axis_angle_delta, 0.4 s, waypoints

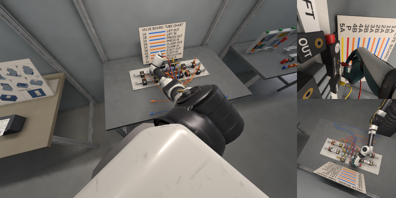R 491 -680 71, -15 -75 -64, 98 -19 0, 2, tips 18 34 106, 18 57 108, 7 45 62, -10 43 56, -22 42 51. Base. Head -45 60. Camera 40 -53 695, 35 -35 -87, -71 -71 0

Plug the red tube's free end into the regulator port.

position: 0.2 1.3 -0.4; gripper: 0.0; thumb: 0.2 0.7 -0.3; index: 0.2 -0.7 -0.4; middle: 0.0 0.0 0.0; ring: 0.0 0.0 0.0; little: 0.0 0.0 0.0
base: 0.0 0.0 0.0
